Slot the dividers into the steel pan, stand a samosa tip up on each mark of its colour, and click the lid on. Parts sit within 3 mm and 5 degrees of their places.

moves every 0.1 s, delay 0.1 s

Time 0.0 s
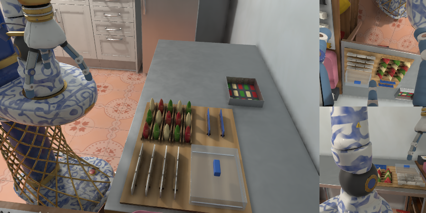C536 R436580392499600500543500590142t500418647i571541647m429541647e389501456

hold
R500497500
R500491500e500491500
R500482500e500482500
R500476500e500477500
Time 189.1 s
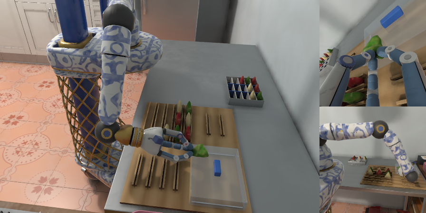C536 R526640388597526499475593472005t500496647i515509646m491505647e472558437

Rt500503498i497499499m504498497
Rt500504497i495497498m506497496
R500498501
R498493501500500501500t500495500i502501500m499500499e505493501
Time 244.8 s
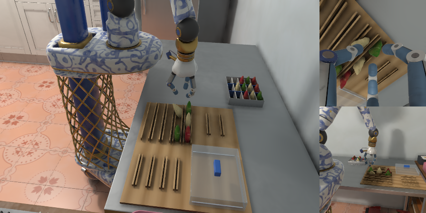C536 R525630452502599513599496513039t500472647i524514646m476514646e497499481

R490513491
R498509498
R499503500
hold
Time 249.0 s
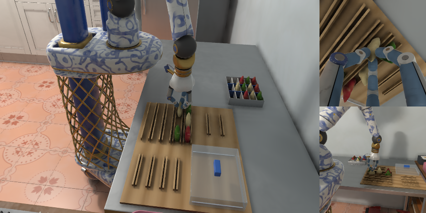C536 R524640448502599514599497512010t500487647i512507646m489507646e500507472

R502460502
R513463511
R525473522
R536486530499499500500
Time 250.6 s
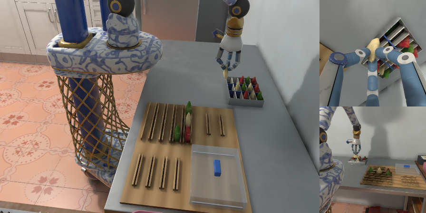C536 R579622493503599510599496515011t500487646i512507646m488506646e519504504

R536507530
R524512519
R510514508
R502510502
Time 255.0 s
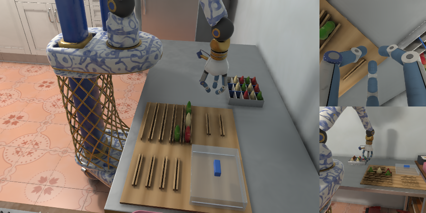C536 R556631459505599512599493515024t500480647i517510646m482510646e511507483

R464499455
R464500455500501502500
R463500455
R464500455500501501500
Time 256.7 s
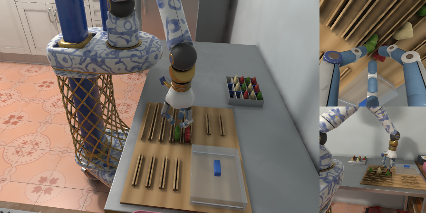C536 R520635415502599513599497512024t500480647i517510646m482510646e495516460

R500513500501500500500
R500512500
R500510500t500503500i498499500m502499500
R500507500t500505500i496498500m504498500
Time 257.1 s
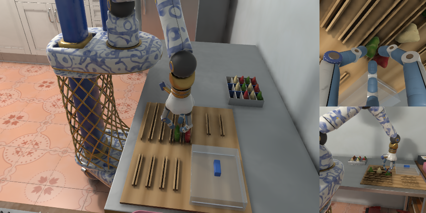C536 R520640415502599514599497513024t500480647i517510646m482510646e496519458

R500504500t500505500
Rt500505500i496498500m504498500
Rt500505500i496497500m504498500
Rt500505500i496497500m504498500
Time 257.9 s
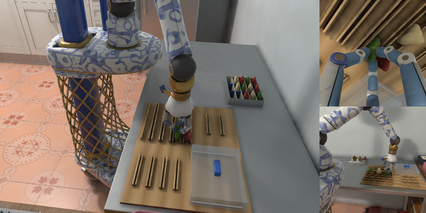C536 R520642415502599514599496513013t500486647i513508647m488507646e496520457

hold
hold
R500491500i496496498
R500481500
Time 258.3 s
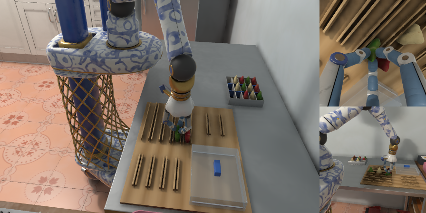C536 R520642415502599514599496513011t500487647i512507646m488507646e496520457

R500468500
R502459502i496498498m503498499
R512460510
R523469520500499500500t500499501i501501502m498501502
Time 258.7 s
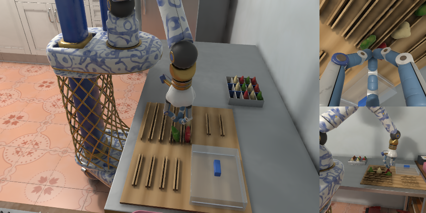C536 R520630415502599514599496513003t500491645i508504645m492505644e494513462

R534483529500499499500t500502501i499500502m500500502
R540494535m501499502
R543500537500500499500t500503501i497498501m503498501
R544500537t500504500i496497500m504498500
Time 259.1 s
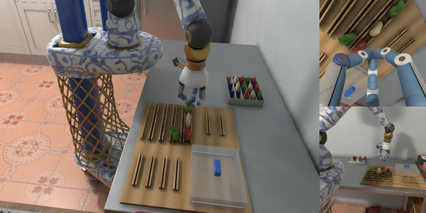C536 R533622426503599513599496513002t500492646i508505647m491505646e498507470

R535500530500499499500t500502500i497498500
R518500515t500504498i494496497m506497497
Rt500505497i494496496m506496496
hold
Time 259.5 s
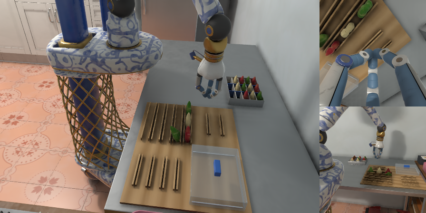C536 R547622438503599513599495514000t500493647i507504648m493504647e504506476

R498500499500500500500t500504498i495497497m505497497
R493502495t500496500i502501499m498501499
R484504487t500487500i512507500m489507500
R471506478500501501500t500479501i517509500m484509500
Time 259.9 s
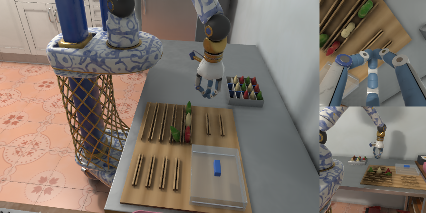C536 R546622437503599513599495514000t500492647i507504647m493504647e503506475

R462508471t500483500i515509500m485509500
R457510468
R456510467501501501500
R457511468i502501500
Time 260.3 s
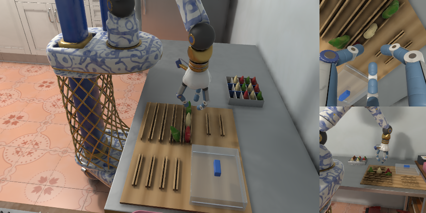C536 R531626426503599513599496513036t500473647i522513647m478513646e497508469

R464513472
R478516483
R491515493
R498509498
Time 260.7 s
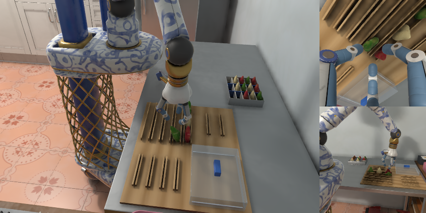C536 R517631415502599514599496513039t500472647i524514647m476514646e492513461

hold
hold
hold
R500507501
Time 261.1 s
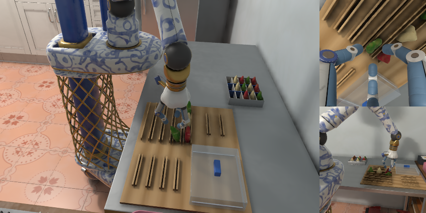C536 R516634415502599514599496513039t500472647i524514647m476514646e492514460

R500515500
R501519500500501501500
R501517500t500503500i498498500m502499500
R503510500t500505500i496497500m504498500
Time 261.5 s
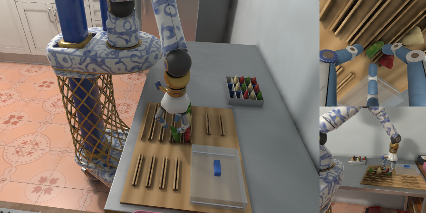C536 R516640415501599514599497512039t500472647i524514647m476514646e493517458

R505503499t500505500
R507500499t500505500i495498500m504498500
R508500500t500501500i499500500m500499500
R508500500t500504499i495497498m504497499
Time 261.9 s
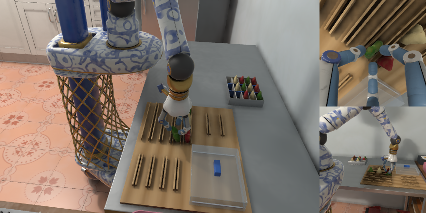C536 R518641415501599514599497512029t500478647i519511647m480512646e495520457

R507500499t500501500i499499500m501499500
Rt500502499i497498499m502499499
Rt500503499i496498499m503498499
Rt500499501i501500501m500500501
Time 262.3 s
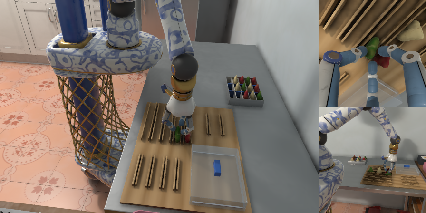C536 R521641414501599514599497512024t500480646i517510646m482510646e496520457

Rt500499501m500500501
hold
Rt500503500i498499500m502499500
R499501500499500499500t500505500i495498500m504498500
R498502500499501499500t500505500m504498500
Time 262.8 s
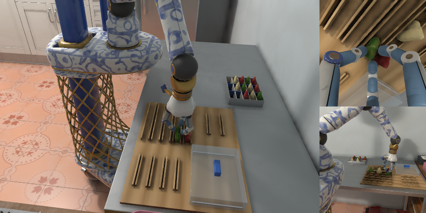C536 R521641414501599514599497512024t500480647i517510647m482510646e496520457

Rt500505500i495498500m504498500
Rt500505500i495497500m504498500
Rt500505500i495497500m504498500
Rt500500499i500499499m504498500
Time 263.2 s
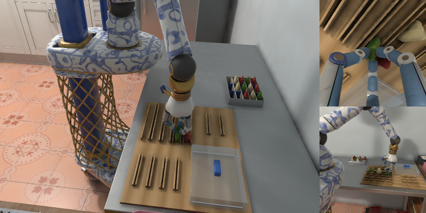C536 R520642414502599513599496511013t500486647i512508647m487508647e495520457

Rt500503499i497498498m501499499
Rt500506497i493495496m505497497
Rt500506498i493496497m503498498
hold
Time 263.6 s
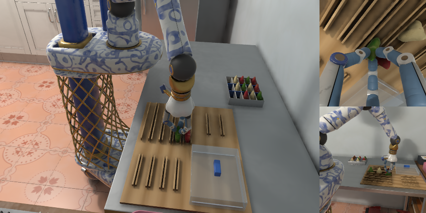C536 R520642414502599513599496511011t500487647i512507647m488507647e495520457

Ri495496497
hold
hold
R500498500
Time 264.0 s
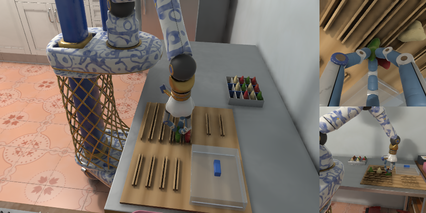C536 R520642414502599513599496511010t500487647i511507647m489507646e495520457

R500497500
R500494500
R500492500
R500489500
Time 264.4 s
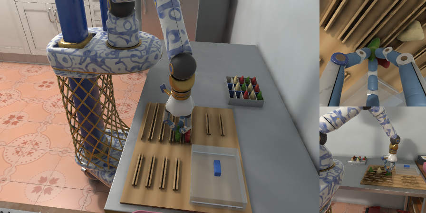C536 R520641414502599513599496511010t500488647i511507647m489507646e495519457

R500486500
R500482500
R500478501
R502472502i496495498m503497498
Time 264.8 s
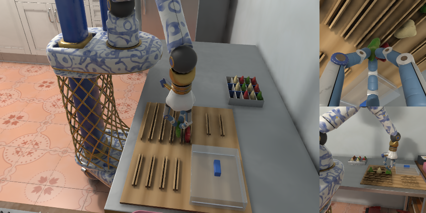C536 R520635414502599513599496511010t500488647i511507647m489507646e494516459

R505469505
R516476514
R528486524501499499500
R536494531
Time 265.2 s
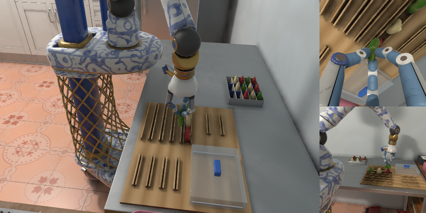C536 R523624417502599512599496511009t500487647i511507647m489506646e494509465

R538497533500499499500
R538500534
R539500533500499499500
R539500533
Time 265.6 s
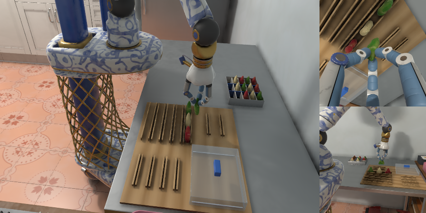C536 R539622430503599513599495512009t500487647i511507647m489506646e500507472

R539499533500499498500
R538500534
R538500534
R538500533500499499500
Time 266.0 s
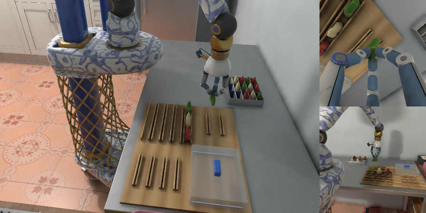C536 R555622444505599512599494513009t500487647i511507647m489506646e507507478

R538499533
R538499533500499498500
R538500534
R538500533500499499500
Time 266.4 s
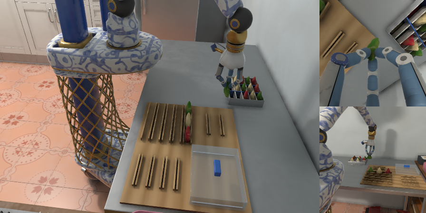C536 R571622458505599512599493515009t500487647i511507647m489506646e514509484

R537500532500499499500
R531505527
R524509521500500498500
R514511512
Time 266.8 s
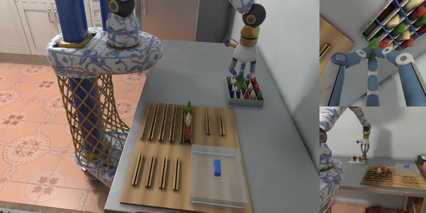C536 R586623471506599512598492516009t500487647i511507647m489506646e522513490

R505510505
hold
R500502499
R500500499
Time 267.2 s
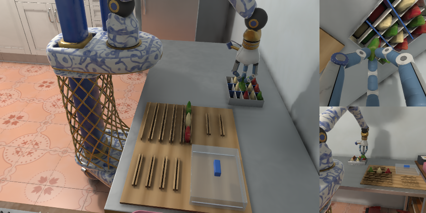C536 R590627474507599512598491516009t500487647i511507647m489506646e525516491

hold
R500501500
R500507500499501501500
R500515501500502502500
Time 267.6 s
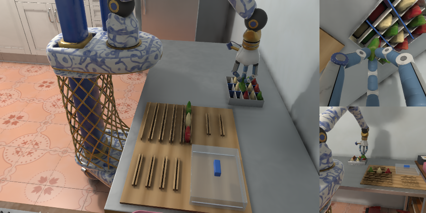C536 R590628474507599512598491515009t500487647i511507647m489506646e525516491

R500525501500502502500i497496498m502498499
R500531500
R499528500
R499520500
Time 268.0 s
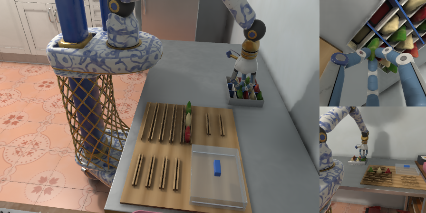C536 R590638474505599512599493513009t500487647i511507647m489506646e529522490

R499512500
R500506500500500500500t500504498i497497498m501498499
R500502500t500501500i499499500m500499500
Rt500499500i501500500m499500500
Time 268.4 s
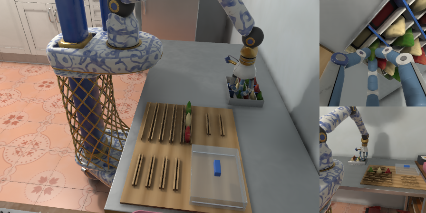C536 R590643474505599512599493513009t500487647i511507647m489506646e531525489

Rt500498500i501501500m499501500
Rt500498500i502501500m498501500
Rt500498500i502501500m498501500
hold
R500500500m501500500
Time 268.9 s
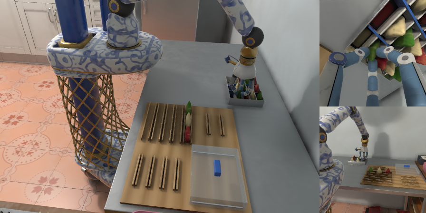C536 R590643474505599512599493513014t500485647i513508647m487508646e531525489

Rm501500500
Rt500500499i500500499
hold
Rm499500500
hold
Rt500498500i502501500m497501500
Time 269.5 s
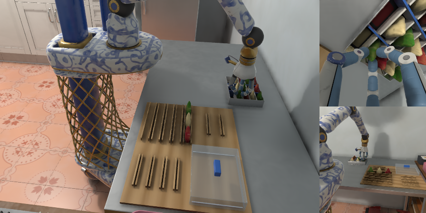C536 R590643474505599512599493513015t500484646i513508646m487508646e531525489

hold
R500499500
R500493500
R499484500
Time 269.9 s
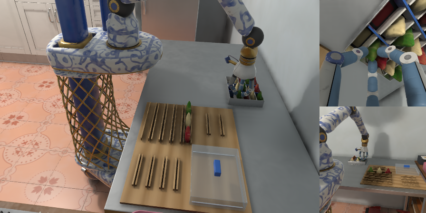C536 R590643474505599512599493513019t500482647i515509646m485509646e531525489

R494473498
R486467494t500498500i503501500m498502500
R471477488
R457491482501500501500t500498500m498501500
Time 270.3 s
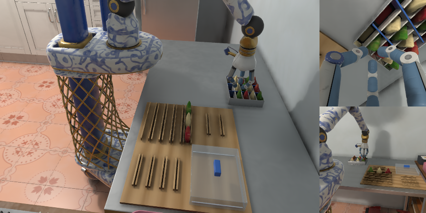C536 R586632473506599512599493513021t500481647i516510646m484509646e527518490

R451499479501500502500
R450500479
R450500479500500502500
R450500479501501502500e479488491
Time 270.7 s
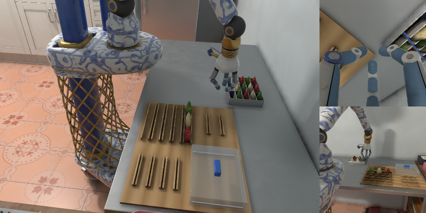C536 R566631465504599512599494513024t500480647i518510647m482510646e516510485

R450500479
R451500479
R452500480500500502500
R456501482
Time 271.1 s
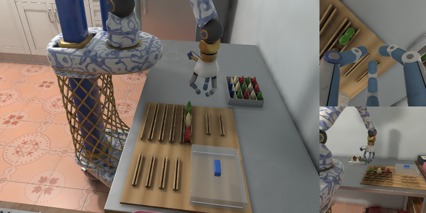C536 R545631456504599513599495512024t500480647i518510647m482510646e506505481

R471506488
R485510493
R495508498501500501500
hold
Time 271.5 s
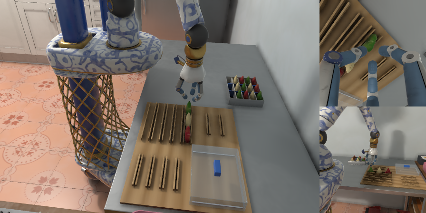C536 R534634452502599514599496512024t500480647i518510647m482510646e501504477

R500500500
hold
R500501500
R500505500
R500509500499500500500
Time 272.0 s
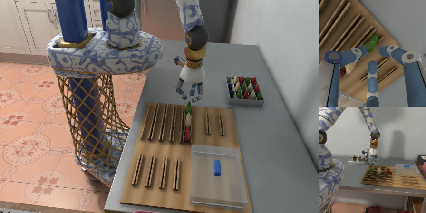C536 R534634451502599514599496512024t500480647i518510647m482510646e501505476

R500512499
R499512499
R500511499
R500509500t500503500i498499500m502499500
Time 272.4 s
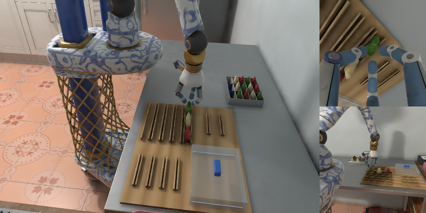C536 R533639451502599513599496512024t500480647i518510647m482510646e503507474

R500506500t500505500i496498500m504498500
R500504500
Rt500505500i496497500m504498500
Rt500505500i496497500m504498500
